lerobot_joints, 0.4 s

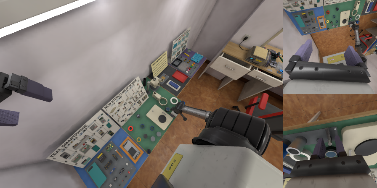R joints -33 36 -5 88 35 -52 2, 140 -457 36, 0 0 -100, -3 100 0, 30. L joints 106 31 -76 97 121 -100 58, 460 83 753, -16 -22 -96, -26 -93 26, 94. Torso joints 604. Base. Camera 203 -47 971, 31 -34 -89, -74 -68 0
{"right_j1.pos": -33.4, "right_j2.pos": 36.5, "right_j3.pos": -5.2, "right_j4.pos": 87.8, "right_j5.pos": 34.6, "right_j6.pos": -51.8, "right_j7.pos": 1.8, "right_grip.pos": 32, "left_j1.pos": 105.9, "left_j2.pos": 30.7, "left_j3.pos": -75.9, "left_j4.pos": 97.2, "left_j5.pos": 120.7, "left_j6.pos": -100.1, "left_j7.pos": 58.2, "left_grip.pos": 100, "t1.pos": 604.2, "forward.pos": 0.0, "left.pos": 0.0, "turn_left.pos": 0.0}

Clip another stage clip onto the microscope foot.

{"right_j1.pos": -33.4, "right_j2.pos": 36.4, "right_j3.pos": -5.2, "right_j4.pos": 87.7, "right_j5.pos": 34.5, "right_j6.pos": -51.8, "right_j7.pos": 1.8, "right_grip.pos": 0, "left_j1.pos": 105.9, "left_j2.pos": 30.7, "left_j3.pos": -75.9, "left_j4.pos": 97.2, "left_j5.pos": 120.7, "left_j6.pos": -100.1, "left_j7.pos": 58.2, "left_grip.pos": 100, "t1.pos": 604.2, "forward.pos": 0.0, "left.pos": 0.0, "turn_left.pos": 0.0}
